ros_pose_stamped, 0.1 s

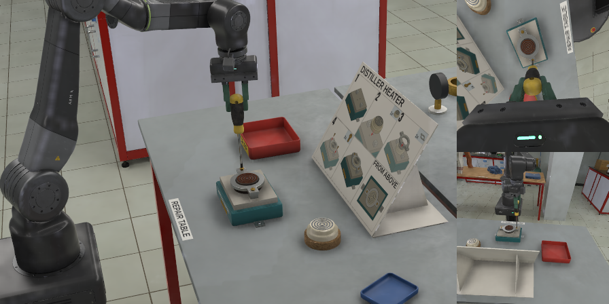R 564 133 254, 1 2 -100, -96 27 -1, 31. Base. Camera 161 -1527 1007, 19 87 -46, 96 -25 -7
pose: {position: {x: 0.5639, y: 0.1326, z: 0.2541}, orientation: {x: -0.603, y: 0.798, z: 0.004, w: 0.010}}
gripper: {position: 0.0310}
base: {forward: 0.0000, left: 0.0000, turn_left: 0.000}

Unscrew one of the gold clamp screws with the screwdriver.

pose: {position: {x: 0.5617, y: 0.1330, z: 0.2516}, orientation: {x: -0.781, y: 0.625, z: 0.006, w: 0.008}}
gripper: {position: 0.0000}
base: {forward: 0.0000, left: 0.0001, turn_left: 0.000}
